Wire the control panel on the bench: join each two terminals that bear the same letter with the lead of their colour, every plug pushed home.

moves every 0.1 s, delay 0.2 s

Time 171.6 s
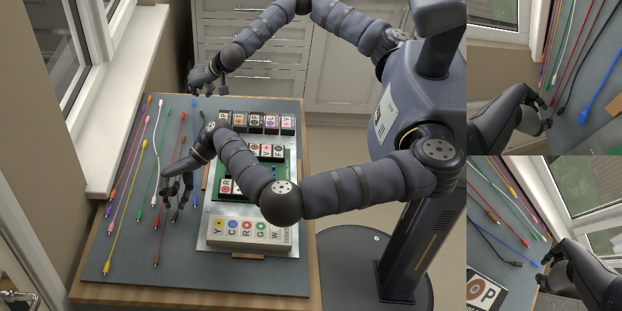C546 R474724535502593537400500507010t515529625i516565626m506544574r490540566l479539560e553660573 L462730426493576435599500489009t515470624i515436626m506456574r490460566l479461559e526678384

L500488497515500499500
L500492497512500498500
L500494498507500499500
L500498499503500500500
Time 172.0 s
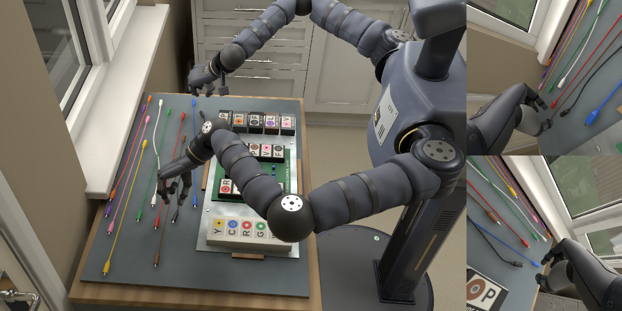C546 R474724535502593537400500507010t515529625i516565626m506544574r490540566l479539560e553661573 L462725425495590456599500489009t515470624i515436626m506456574r490460566l479461559e530676374

hold
hold
hold
hold
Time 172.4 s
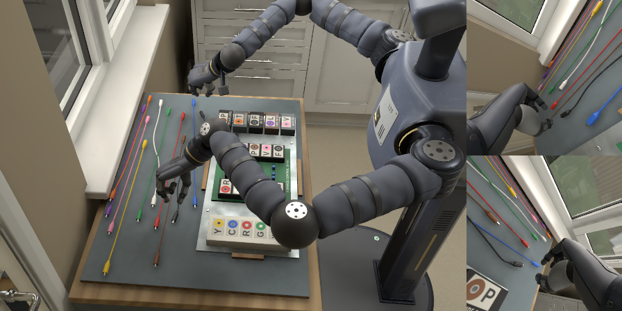C546 R474724535502593537400500507010t515529625i516565626m506544574r490540566l479539560e553661573 L462724425496592462599500489009t515470624i515436626m506456574r490460566l479461559e531676371

R501502498503498500500 L500503500497501500500
R501506496506495501500 L501506501492501501500
R501510494509491501500 L501510503487502502500
R501512492512488501500 L501513504484503503500
R501513491513487502500 L501514503482503503500
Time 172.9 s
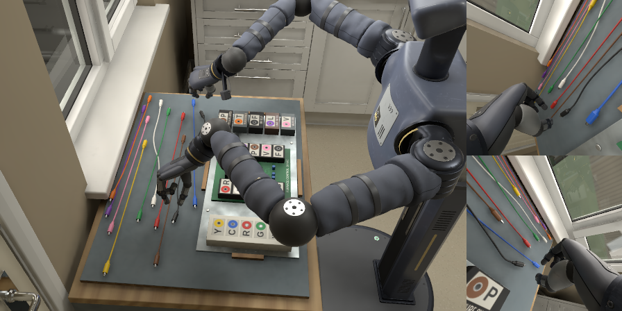C546 R474726534500590543400499502010t515529625i516565626m506544574r490540566l479539560e552661572 L462726425494589455599500488009t515470624i515436626m506456574r490460566l479461559e530676373

R502513491513487502500 L501514503482503503500
R502513492513487501500 L501514503482503503500
R502513492513488501500e493501491 L501514503482503503500e495503522
R502514493511489502500e493502492 L501514503484503503500e495503521
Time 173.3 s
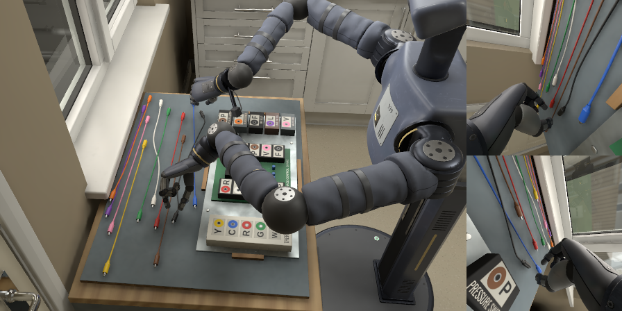C546 R474731531488580558402498482010t515529625i516565626m506544574r490540566l479539560e549663569 L462731426488574434599501483009t515470624i515436626m506456574r490460566l479461559e527678381

R501514494509491502500 L501515502487503502500
R501514496506494501500 L501515501492502501500
R499511498503498500500 L500512500
R497509499504500501500 L500507499
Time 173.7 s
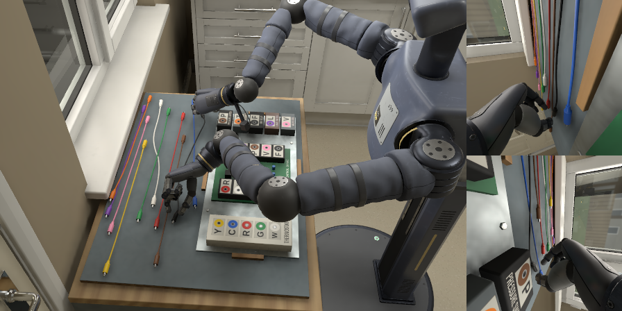C546 R474737529477570567405500467010t515529625i516565626m506544574r490540566l479539560e547664566 L463737426483557420598500479009t515470624i515436626m506456574r490460566l479461559e525680390

R495505498507500502500 L500504499
R497504497509500503500 L500503500
R499505497510500504500 L501504500
R501508499507500503500 L501507500
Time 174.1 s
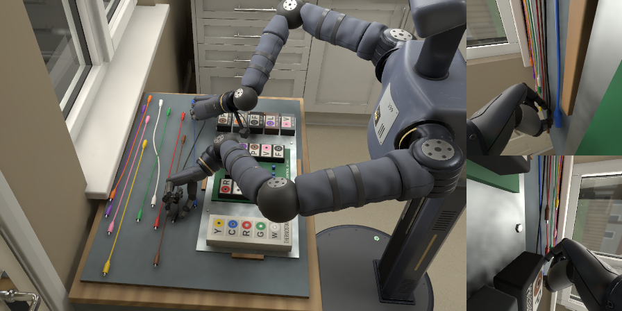C546 R473740528475564573406501467010t515529625i516565626m506544574r490540566l479539560e544667562 L462740426482556419598500479009t515470624i515436626m506456574r490460566l479461559e525682391

R501509500504500501500 L500509500
R501511500i500499500 L500511500i500500499
R500513501500500499500 L500513500
Rt501505500i501494500 Lt501496500i501507500
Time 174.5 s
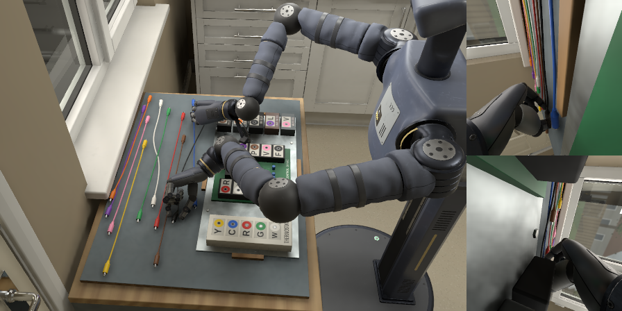C546 R473741528472555579406499467009t514530624i515565626m506544574r490540566l479539560e541669558 L463741426482556419598501479009t514470624i515436626m506456574r490460566l479461559e525683391

R500513501i501494500 Li501505500
Rt501506500i501493500 Lt502495500i501507500
Rt501506500i501491499 Lt501495500i501510499
Rt501506500i501490499 Lt501495500
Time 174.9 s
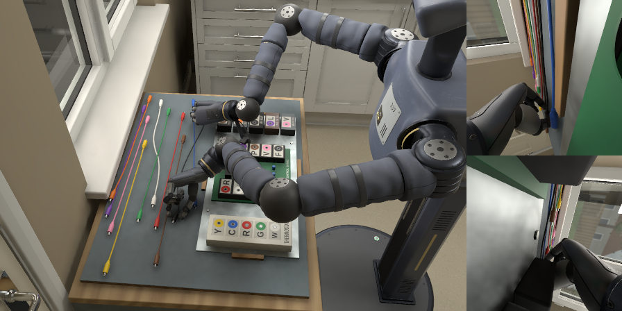C546 R473741527471555579406498467006t514533625i515563627m506544574r490540566l479539560e541670557 L463741426481555419598502479007t513468624i515435626m506456574r490460566l479461559e525684392

Rt501506499i502488498 Lt502495500i502512499
Rt501501499i502487497 L499513499t501494500i502512498
Rt502507498 Lt501494500
Rt502512496i503482494m500500497r500500498l500500498 Lt502494498i502513496
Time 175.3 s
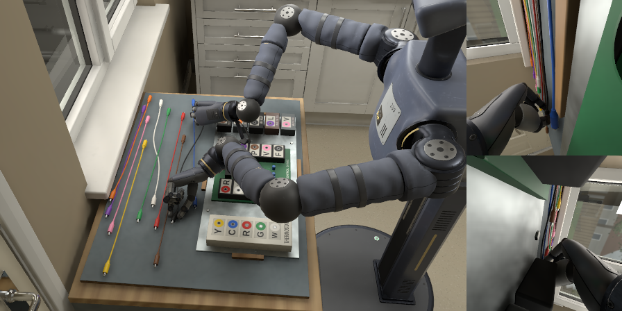C546 R473741527471554579406497467001t514537625i515561628m506544574r490540566l479539560e541670557 L463741426481555419598503479001t514464625i515439628m506456574r490460566l479461559e525684392

Rt503517494i504478492r500500497l501500497 Lt502487495i503520494m500500497r500500497l500499498
Rm500500497r500500497 Lt503483494i504524492l501500497
Rm500500497r500500497l501501497 Lm500500497r500500497l501499497
R501510502t502514495m500500497r500500497e500498500 L501510500t503484494m500500497r500500497l501499498
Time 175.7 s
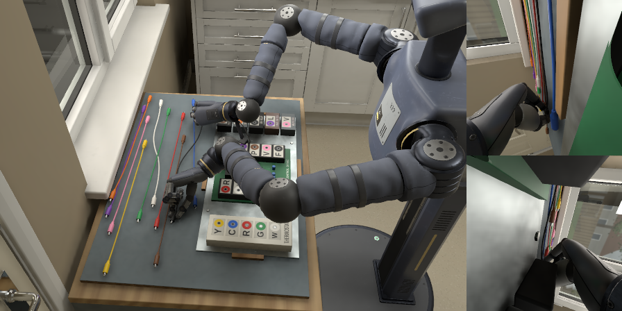C546 R473741527470554579406497466000t514539624i515561627m506544571r490540563l479539557e541670557 L462741426481555419598503479000t514461625i515442627m506456573r490460564l478461558e525684392

R501504502m500500497r500500497l500500498e501494501 L502506501m500500497r500500497l501500498
R501499502m500500497r500500497l500500498 L502502501m500500497r500500497l500500498
R501493502 L502497501
R501491501m500500497r500501498l500501498 L503495502m500500497r500499497l500500498
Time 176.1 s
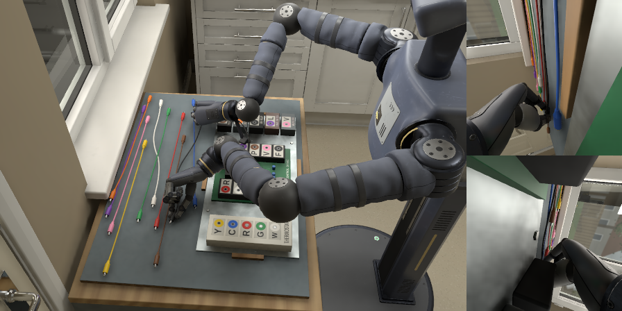C546 R473741527471555579406499466000t514539624i515561627m506544568r490540560l479539555e541669557 L462740425481555419598502479000t513462625i519442627m506456569r490460561l479460555e525683391

Rt501510497i502484495m500500497r500501498l500501498 L502496501
R500498500t501507498i502488496 Lt507486496i497514495m500500497r500499498l500499498
Rr499502499l500501499 Lt509490498i496510497
Rt501509498i502489497r499502500l500501500 Lt510489498m500499499r500498499
